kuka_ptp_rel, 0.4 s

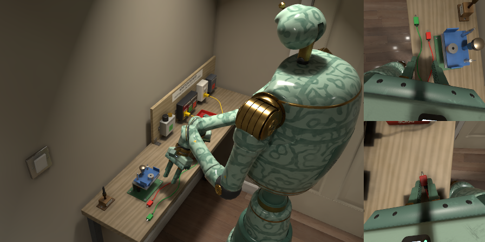R joints 34 -8 -51 46 23 -103 143, 460 -92 876, 22 -46 -86, -89 -46 1, 17. L joints 6 5 -22 99 27 -136 149, 362 250 943, 7 49 -87, 99 -13 1, 40. Torso joints 524. Base. Camera -317 1005 1982, 51 -62 -59, -76 -65 2

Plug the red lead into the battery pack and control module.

R: PTP_REL {A1 -2.81, A2 3.62, A3 4.88, A4 15.73, A5 4.92, A6 -14.75, A7 1.81}
R: GRIP(0.0)
L: PTP_REL {A1 0.02, A2 0.03, A3 -0.06, A4 -0.11, A5 -0.03, A6 0.11, A7 0.03}
